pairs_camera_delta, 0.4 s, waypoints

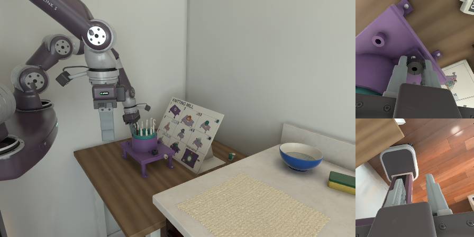R -171 33 590, -2 95 32, 27 31 -91, 36. L -218 84 1259, 15 95 28, 17 -31 94, 26. Base. Camera 599, 1 -95 -32

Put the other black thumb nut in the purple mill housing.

R: position x=+0 y=+0 z=+0 | L: position x=+1 y=+2 z=-1 grip=-26 | base forward=+0 left=+0 turn_left=+0.0
